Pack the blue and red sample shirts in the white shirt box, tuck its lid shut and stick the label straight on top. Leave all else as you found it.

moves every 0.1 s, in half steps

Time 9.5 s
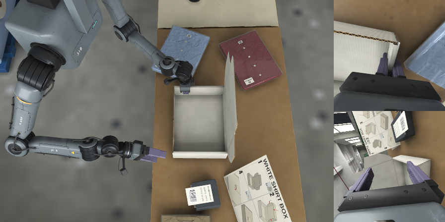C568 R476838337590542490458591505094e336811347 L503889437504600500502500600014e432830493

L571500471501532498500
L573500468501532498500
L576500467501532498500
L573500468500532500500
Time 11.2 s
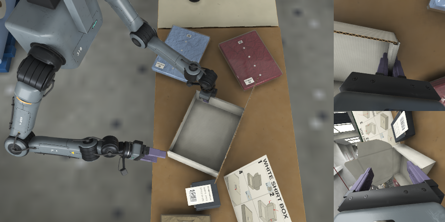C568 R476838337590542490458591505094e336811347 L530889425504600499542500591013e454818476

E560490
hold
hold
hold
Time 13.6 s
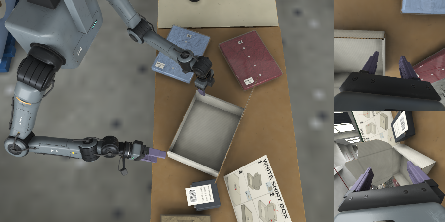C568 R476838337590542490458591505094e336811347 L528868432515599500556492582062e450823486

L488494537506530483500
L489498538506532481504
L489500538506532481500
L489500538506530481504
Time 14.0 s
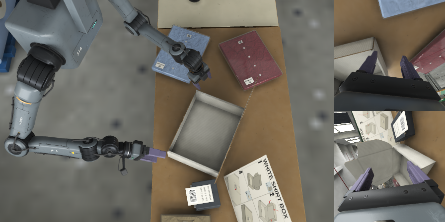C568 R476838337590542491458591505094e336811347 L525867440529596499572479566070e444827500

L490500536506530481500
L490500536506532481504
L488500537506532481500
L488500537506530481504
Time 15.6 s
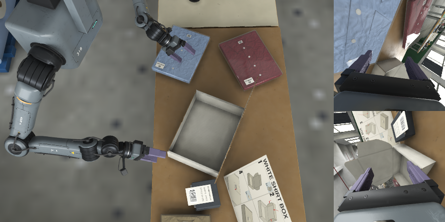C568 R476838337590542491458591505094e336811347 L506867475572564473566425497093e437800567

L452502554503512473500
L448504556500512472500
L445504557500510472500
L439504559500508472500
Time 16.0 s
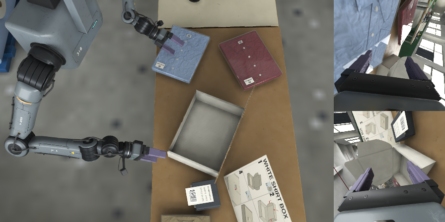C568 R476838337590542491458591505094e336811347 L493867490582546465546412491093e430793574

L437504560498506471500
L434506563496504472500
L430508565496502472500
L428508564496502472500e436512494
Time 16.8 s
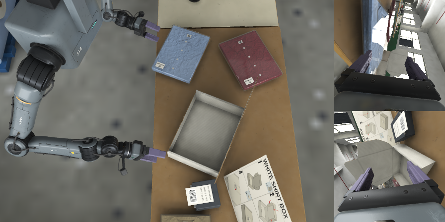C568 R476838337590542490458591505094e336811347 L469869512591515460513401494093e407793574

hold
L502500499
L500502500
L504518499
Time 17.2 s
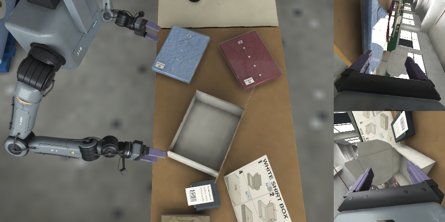C568 R476838337590542490458591505094e336811347 L469870512591514461513401494093e407794574

L510536498
L513550495
L517556494
L526544490
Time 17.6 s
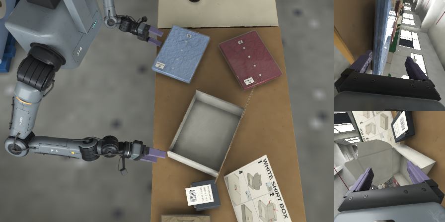C568 R476838337590542490458591505094e336811347 L473880511591514461513401494093e405801568

L534528489
L540514487
L542504482
L537500484
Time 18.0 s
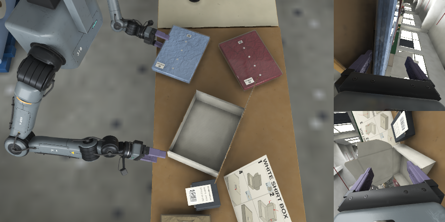C568 R476838337590542490458591505094e336811347 L481883507591514461513401494093e408805564

L528500489
L515502494
hold
hold
L500500500500500500460
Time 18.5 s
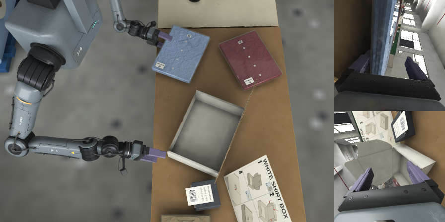C568 R476838337590542490458591505094e336811347 L484883506591514461513401494093e410806564

L500500500500500500460
L500498500500500500460
L500500500500500500460
L500500500500500500460
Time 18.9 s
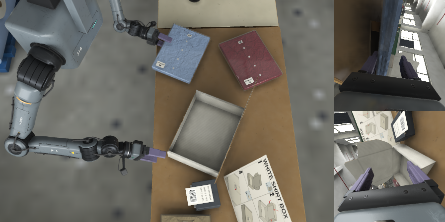C568 R476838337590542490458591505094e336811347 L484883506591514461513401494054e410806564

L500498500500500500460
L500498500500500500460
L500500500500500500460
L500500500500500500466
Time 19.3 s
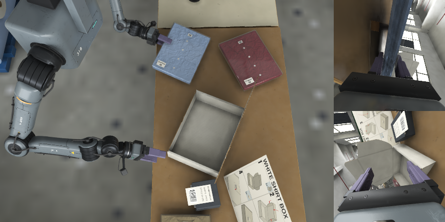C568 R476838337590542490458591505094e336811347 L484883506591514461513401494034e410806564

hold
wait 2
L500482500
L500458500
L504434500501502504500
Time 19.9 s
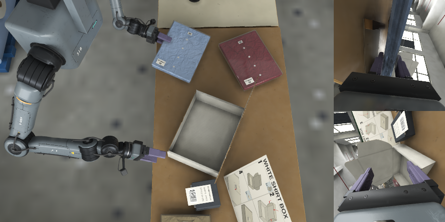C568 R476838337590542490458591505094e336811347 L484877506591516461515401493034e411803567

L508420499503502507500
L518414491505500513500
L528418479507500519500
L548436456506502515500
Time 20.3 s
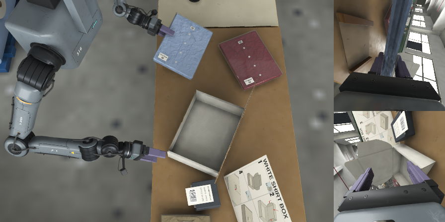C568 R476838337590542490458591505094e336811347 L488862504588529462527404488034e421786579

L567454438500502506500
L576464429499502503500e535522485
L577466428501502502500e535530478
L579466432501500502500
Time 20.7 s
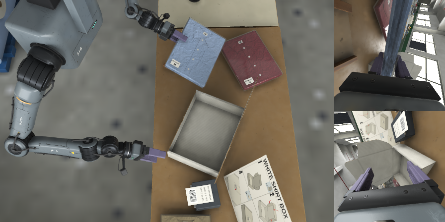C568 R476838337590542490458591505094e336811347 L503853489586535462531406485034e429789577

L576468430499500503500
L570468426499500503500
L566470426501500502500
L557474425501502502500
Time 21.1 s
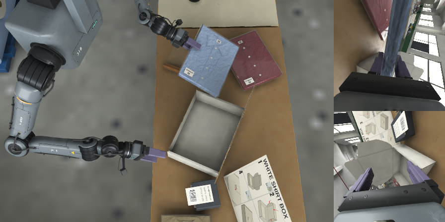C568 R476838337590542490458591505094e336811347 L521846471585539463535408484034e436799568

L548476422500502504500
L535478418500500504500
L528480415501500502500
L516486413501500502500
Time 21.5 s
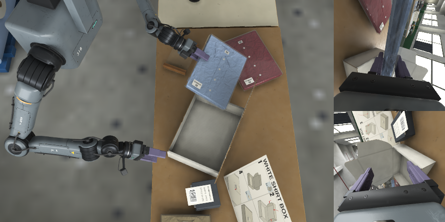C568 R476838337590542490458591505094e336811347 L528842453583542464538409482034e442811553

L508488409501500504500
L499490406500502504500
L489492404500502504500
L478494402501500504500
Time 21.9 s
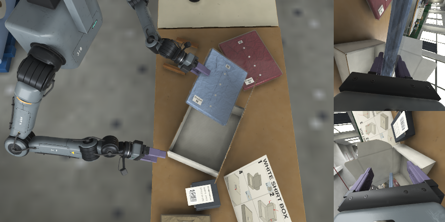C568 R476838337590542490458591505094e336811347 L527840432581547464542412481034e445821533

L470496398501500502500
L467498395500502504500e513518399
L465500398501502504500
L464500398501500504500
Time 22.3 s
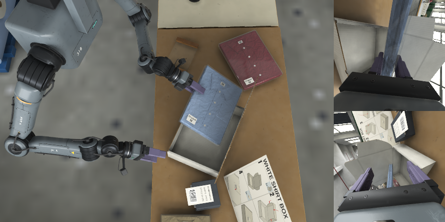C568 R476838337590542490458591505094e336811347 L520840409579550465545413479034e448826510

L462500399500500504500
L469498411500502504500
L478498436
L487498466500500500500
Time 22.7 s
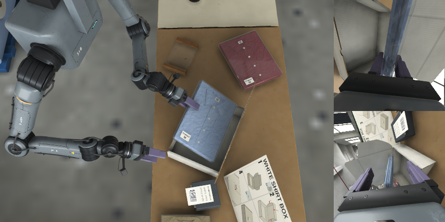C568 R476838337590542490458591505094e336811347 L514840392577553465548415478034e448825490

hold
hold
hold
hold
hold
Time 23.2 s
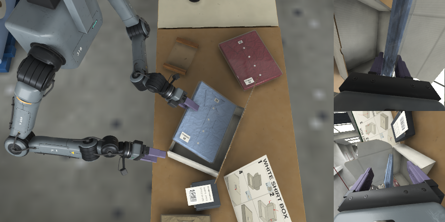C568 R476838337590542490458591505094e336811347 L513840392577553465548415478034e447825489

L506518498
L511540496
L513560495
L516570492
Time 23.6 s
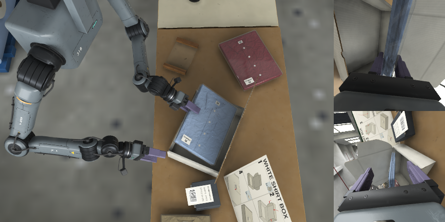C568 R476838337590542490458591505094e336811347 L515847391577553465548415478034e446826489

L518572491
L516568492
L513556495
L511544496
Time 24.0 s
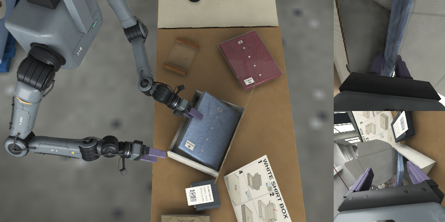C568 R476838337590542490458591505094e336811347 L519864389577553465548415478034e444826487

L507530497
L506518498500500500540
L504506499499500498540
L502500499499500498540
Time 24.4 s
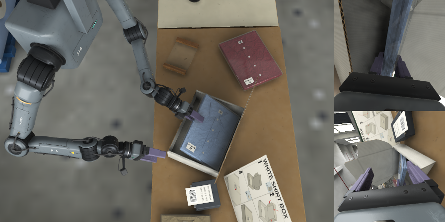C568 R476838337590542490458591505094e336811347 L520869388577553465548415478034e444826486

L500500500500500500540
L500498500500500500540
L500500500499500498540
L500500500499500498534
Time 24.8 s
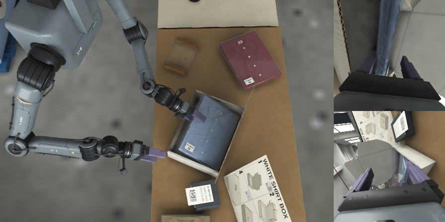C568 R476838337590542490458591505094e336811347 L520868388578552465548415478074e444826486

hold
L500500500
hold
L500500500501500502500
L498504501503500507500
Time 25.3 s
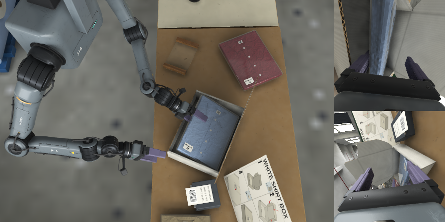C568 R476838337590542490458591505094e336811347 L520869388578553465548415478094e444826486

L498508501505500513500
L498512501510500520500
L498514501512500525500
L502516499512500527500
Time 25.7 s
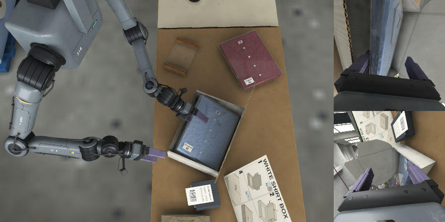C568 R476838337590542490458591505094e336811347 L520871389569565469559424473094e444825484

L502520499512500527500
L504522499512500527500
L502522499511500528500
L502522499511500528500
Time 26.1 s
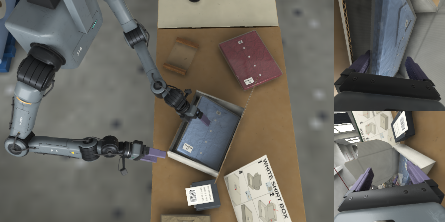C568 R476838337590542490458591505094e336811347 L520876388554581476574441467094e445823478

L500524500512500527500
L500526500512500525500
L498526501512500525500
L494522502512500525500
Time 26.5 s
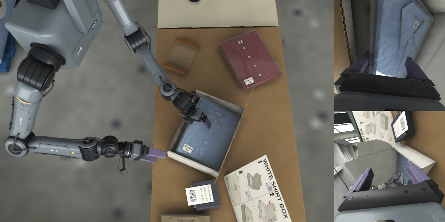C568 R476838337590542490458591505094e336811347 L520882389536592484584460462094e448819469

L494518502512500525500e525472469
L493516503510500526500e529472474
L491510505509500524500e527472475
L491508505510500520500e522474479
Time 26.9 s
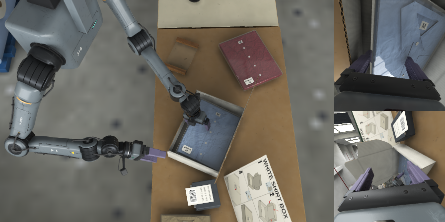C568 R476838337590542490458591505094e336811347 L518886390518598492589480459094e453813463

L494506502508500514500e519476482
L496504501
L498500501
hold
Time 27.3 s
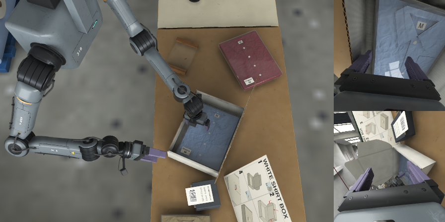C568 R476838337590542490458591505094e336811347 L517887390512599495590487459094e455810460

hold
L498476501
L494448502
L491428505501500502500
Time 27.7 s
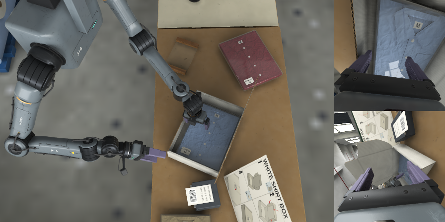C568 R476838337590542490458591505094e336811347 L517881390512599495590487459094e454812462

L490414508
L493410511499498498500
L498416518500496494500
L509430540501492487500
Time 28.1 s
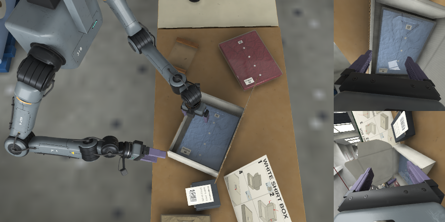C568 R476838337590542491458591505094e336811347 L515862393514599495591485460094e453815467

L521442561501490480500
L530454580501486474500
L534460590501484468500
L535462592501482468500
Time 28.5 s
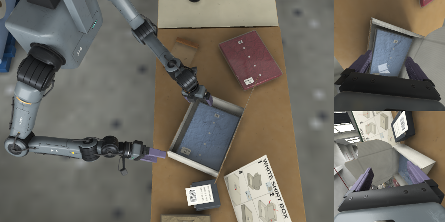C568 R476838337590542491458591505094e336811347 L520852406530595497590470468094e456820485

L536462589499482468500
L537466586501482468500
L536474585501484468500
L539482579501484468500
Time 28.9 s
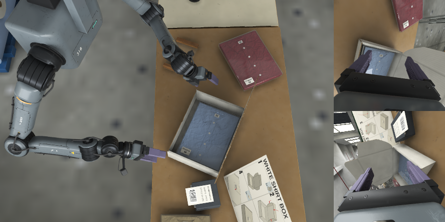C568 R476838337590542491458591505094e336811347 L529843428556583503582445481094e465817509

L537490574501482468500
L538500567499482468500
L539510564499484468500
L537520559501484468500
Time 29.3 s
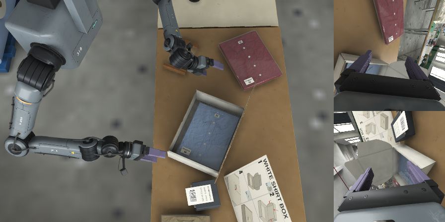C568 R476838337590542490458591505094e336811347 L538843443574566511567426491094e479801526

L538530556501482468500
L539542552499482468500
L537550548499482468500
L536556544501482468500
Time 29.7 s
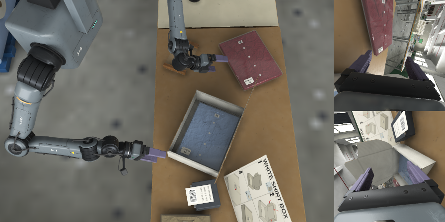C568 R476838337590542490458591505094e336811347 L547851455586545522546411500094e491785522

L535558542501484470500
L535558540501484470500
L535556540501482468500
L529548532498486473500
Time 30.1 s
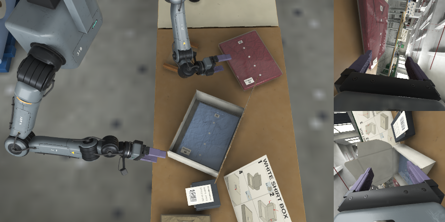C568 R476838337590542490458591505094e336811347 L555863465591522534522403504094e492789508

L519538523499490481500
L508522514501494491500
L500508504
hold
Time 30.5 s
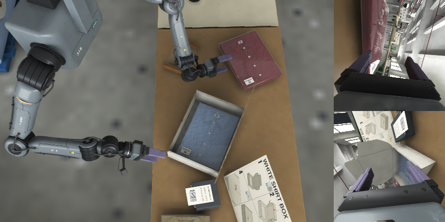C568 R476838337590542490458591505094e336811347 L558868468591514538513401506094e488794502

hold
hold
hold
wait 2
L502520506e485520495
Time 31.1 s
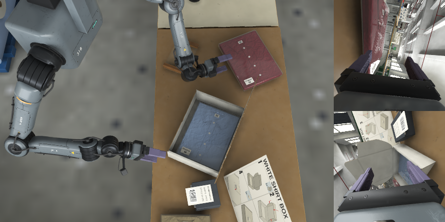C568 R476838337590542490458591505094e336811347 L558868468591514538513401506094e488794502

L504540511499500503500
L506554515498500505500
L515558516498500505500
L523546517
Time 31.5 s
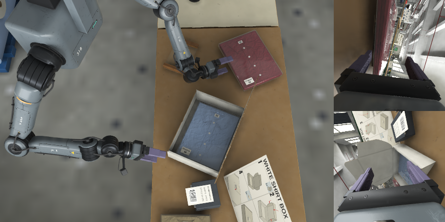C568 R476838337590542490458591505094e336811347 L561881472591517539516401507094e482803500

L530528517499502503500
L539512519
L542504520
L535502514
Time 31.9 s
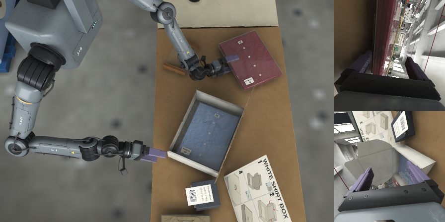C568 R476838337590542490458591505094e336811347 L569883476591518538517402507094e478806497

L525502510
L513500506
L505500502
hold
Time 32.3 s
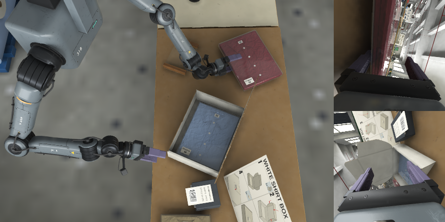C568 R476838337590542490458591505094e336811347 L572883477591518538517402507094e478807496

L499500498500500500460
L499500498500500500460
L500500500500500500460
L500500500500498500460
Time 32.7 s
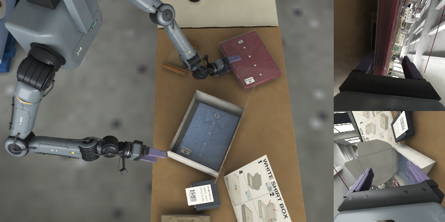C568 R476838337590542490458591505094e336811347 L572883477591518538517402507076e478807496

L501498502500498500460
L500498500500500500460
L500498500500500500460
L500500500500500500466
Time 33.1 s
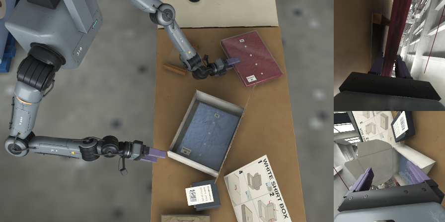C568 R476838337590542490458591505094e336811347 L572883477591518538517402507034e478807496

hold
hold
L500482500
L497462497
L490448495
